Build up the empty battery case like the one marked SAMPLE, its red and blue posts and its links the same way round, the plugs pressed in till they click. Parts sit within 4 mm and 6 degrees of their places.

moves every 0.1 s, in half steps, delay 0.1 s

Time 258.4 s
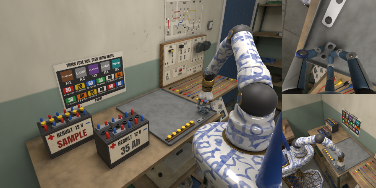C526 R600658504500600500436499577015t500477647i506510642m493510642e609531454

R497458497
R490446493
R473442479
R446446463
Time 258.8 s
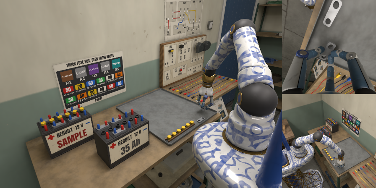C526 R600650503500600501436499577015t500478647i506510643m494510643e608524450

R427454452501498502500
R419460445
R420464442501500502500i492488492m508488492
R419466445
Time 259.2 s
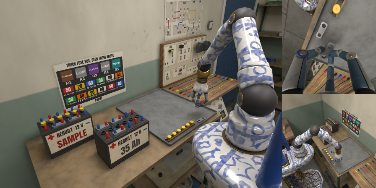C526 R585638494499600502435498576015t500478647i506510643m494510643e601513442

R419464443
R418464441500500500500
R418466441501500502500
R417466444
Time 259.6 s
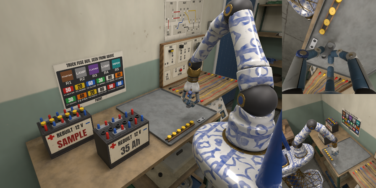C526 R570631483499600503436497576015t500478647i506510643m494510643e591505433

R419466445
R419466445501500502500
R419464443
R419464443
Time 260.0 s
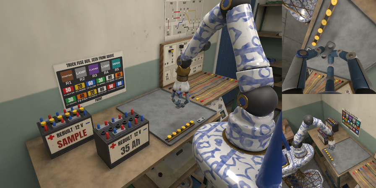C526 R549623469497600505436495577015t500478647i506510643m494510643e583499423

R419466443499500503500
R419466445e482488471
R419466445501500502500e479492474
R417470444e476494476
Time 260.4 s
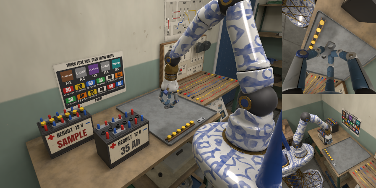C526 R532616457496600505436494577015t500478647i506510643m494510643e577496415

R416476442501500502500t500517493
R415480440
R415488440501500502500
R415496440
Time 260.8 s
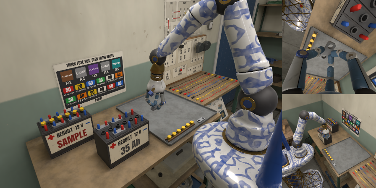C526 R513610444496600506436492577015t500478647i506510643m494510643e570495410

R415502440501500502500
R416504442502500504500
R425506447
R438504456
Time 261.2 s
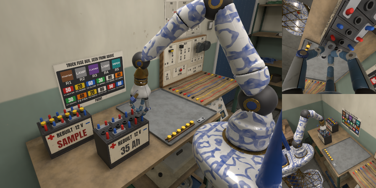C526 R494610432495600508437491577015t500478647i506510643m494510643e560499408

R461502472
R483500488
hold
hold
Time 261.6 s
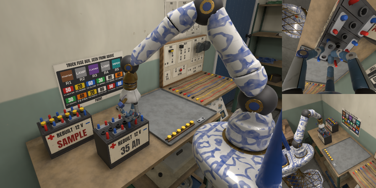C526 R485611425495600508437490577015t500478647i506510643m494510643e554502407

R505502502
R508504503501498502500
R506506504
R503508501500500500500
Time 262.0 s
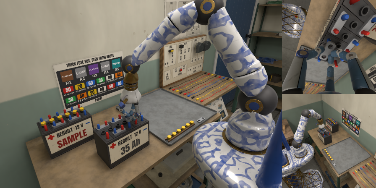C526 R486611425494599508436490576015t500478647i506510643m494510643e554501407

R500510500
R500512500
R500512500
R500512500
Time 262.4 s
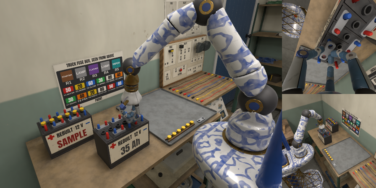C526 R486614425494599508436490576015t500478647i506510643m494510643e553502408

R500508500
hold
hold
hold
R501512502
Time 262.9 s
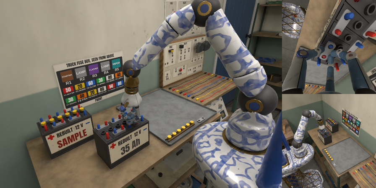C526 R486616425494599508436490576015t500478647i506510643m494510643e552503408

R501524502
R502524499
R502518499
R502510499
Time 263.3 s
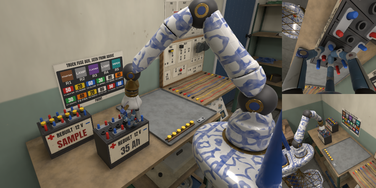C526 R486619426494599508436490576015t500478647i506510643m494510643e550504409

Rt500516493i491488492m509488492
hold
Rt500518492i492489493m508489493
Rt500517492i491491493m508491493
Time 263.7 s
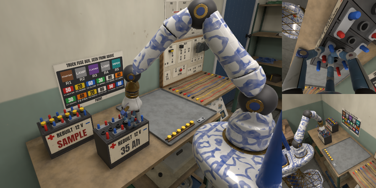C526 R486621425494599508436490576015t500478647i506510643m494510643e550505409

Rt500512495i497494497m502492497
Rt500502498i509498501m491498501
Rt500494501i517502504m484502504
Rt500493501i518503504m482503504
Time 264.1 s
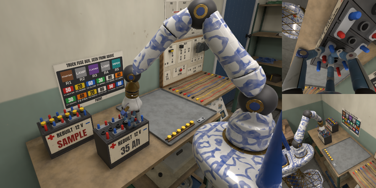C526 R486621425494600508436490576016t500479646i507511643m493511643e550505409

Rt500494501i516504504m483505504
Rt500494501i512503502m489503502
R500502500i503501500m497501500
R500500500t500495501i499499500m502499500
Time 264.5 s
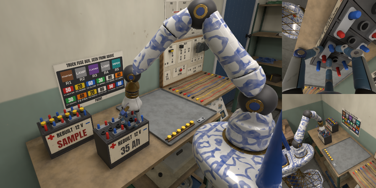C526 R486621426494599508436490576041t500474646i526514647m474515647e550505409

R500486500499500498500t500495501i496499499m503499499
R500468500497500497500
R500456500490500493500t500500501
R498456501486500489500t500502500
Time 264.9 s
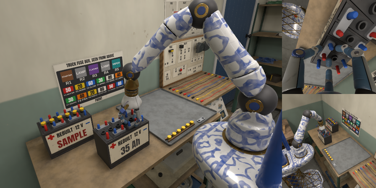C526 R486619426495600507436491576042t500470647i525514647m475514647e551504409

R499474503
R498490501497500497500
hold
Rt500501500
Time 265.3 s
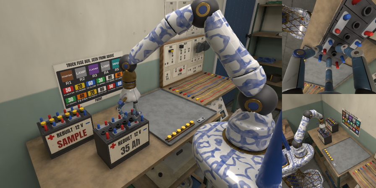C526 R486612425500600501436499577040t500472647i524514646m476514646e552504411

R506500504500498500500t500503500i498499500m502499500
R526500514500492500500t500505500i496498500m504498500e518494511
R548498528500486500500t500505500
R569496541500480500500t500502500i499499500m501500500
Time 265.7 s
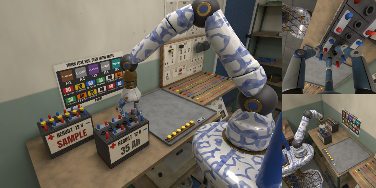C526 R488612427500600501434500575037t500474647i523513646m477513646e554503412

R582498548500476500500t500506498i494496498m506496498
R590500553500474500500t500501500i499499500m501499500
R591504555499474498500t500504499i496498499m504498499
R588512552501474497500t500498501i501501501m499501501
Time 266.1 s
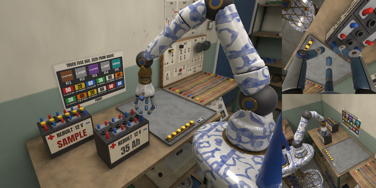C526 R505611437499600500422499563026t500480646i518510646m481511645e566498414

R585522551501474497500i501501501
R583534550499476498500
R582542548500476500500
R581544546502476499500
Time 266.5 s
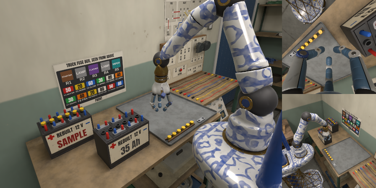C526 R524616448500600500411500546028t500478647i519511646m481511646e574497417

R579544547502478499500
R580544549502478499500
R580546549502476499500e538522544
R579544547500476500500
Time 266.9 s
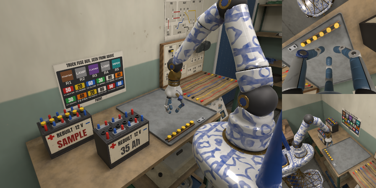C526 R542626458500600500404500530029t500478647i519511647m481511646e581500425

R582544548500478500500
R581544546502478499500
R579546547502476499500
R579544547502476499500
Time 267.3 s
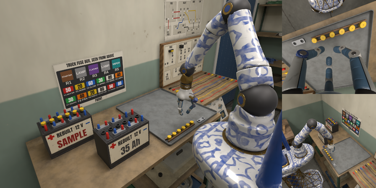C526 R560636468500600500401500512029t500478647i519511647m481511646e591506435

R582544548502476499500
R579544547502478499500
R576544546502478499500
R564536539502482499500
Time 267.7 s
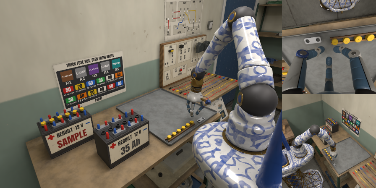C526 R575645477500600500400500496029t500478647i519511647m481511646e602515444

R548526528502486499500
R526514514
R509504505502498499500
hold
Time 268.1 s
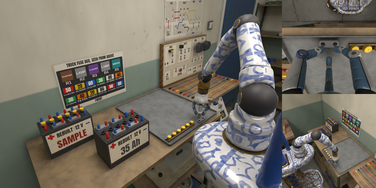C526 R588653485500600500401500483029t500478647i519511647m481511646e610521447

hold
R500514496
R501528493
R502528495
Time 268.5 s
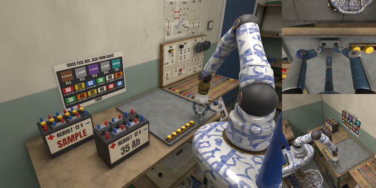C526 R588654485500600500401500483029t500478647i519511647m481511646e609521448

R499520498500498500500
R494510505
R487504515500500500500
R484500518t500499500
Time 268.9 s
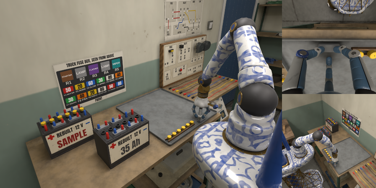C526 R588658484500600500402500482029t500478647i519511647m481511646e608524450

R485500516
R491498509
R497494503500500500500i501501500
R501486502
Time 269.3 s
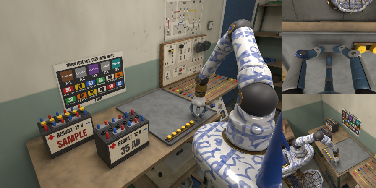C526 R585658488500600500402500482029t500478646i519511647m481511646e607526451

R500480500
R499486498
hold
hold
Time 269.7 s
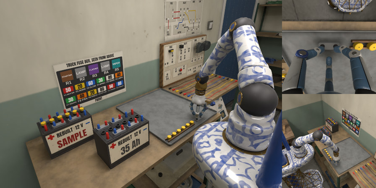C526 R585655488500600500402500482030t500477647i520512647m481511646e607524450

R502498499500518500500t500497500i502501500m497502500
R502496499500538500500t500494500i505503500m494503500
R501494497500552500500
R501494497500560500500
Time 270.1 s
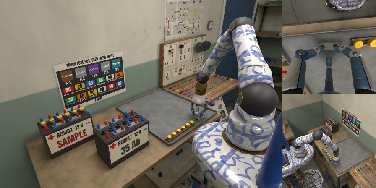C526 R585655488500600500400500496035t500475647i522513647m478513646e606523450

R500494496500564500500
R501492497500566500500
R503492497500566500500
R503494497498562501500
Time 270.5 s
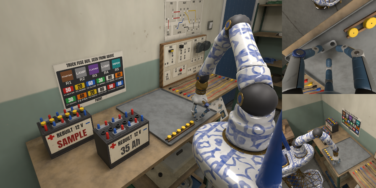C526 R585654487500600501407500537042t500471647i525514647m475514646e601520448

R501494497500554500500
R499496498500540500500
R501498497500520500500
R502500499500506500500
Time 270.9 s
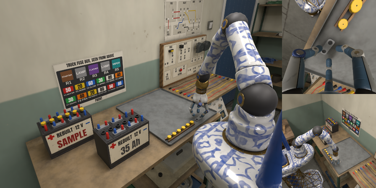C526 R586652486500600501434500575042t500471647i525515647m475514646e597519447

R500500500
hold
hold
hold
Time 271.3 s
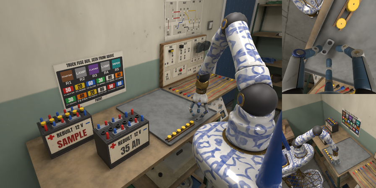C526 R586652486500600501436500577042t500471647i525515647m475514646e597519447

R502516499498500501500
R504532498
R503534501
R500526500
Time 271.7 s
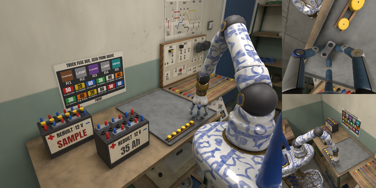C526 R586657486500600499436500577042t500471647i525515647m475514646e597521449

R500514500
hold
hold
Rt500505500i495497500m504498500
Rt500511500i490494500m509495500
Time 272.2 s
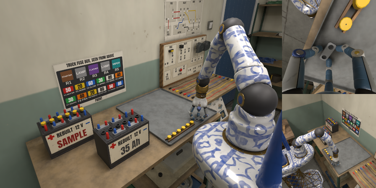C526 R586659486500600500436500577042t500471646i525515647m475514646e597524451

Rt500512500i490494500m510494500
Rt500506500m510494500
Rt500503499i498498499m501498499
Rt500509496i491493495m507494496
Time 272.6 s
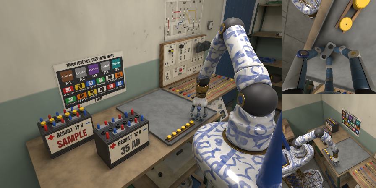C526 R586659486500600500436500577030t500477648i519512648m481512647e597524451

Rt500516492i485489490m513490491
Rt500519491i481486488m518487489
Ri484488489m516488489
Ri490488493m510489493
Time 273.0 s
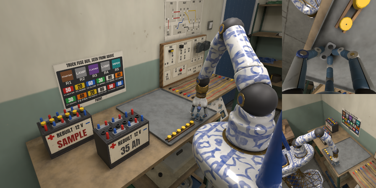C526 R586659486500600500436500577019t500478647i510511643m489511643e596524451

Ri494488495m505489496
R498496501i495488495m504489496
R498490501
R500484500i492489494m507489494
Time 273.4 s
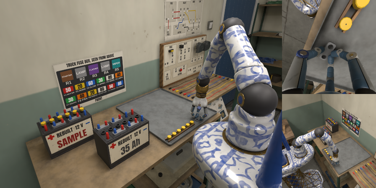C526 R586659486500600500436500577016t500478647i507511642m493511642e597523451

R502476499
R500470500
R496458500
R491446495
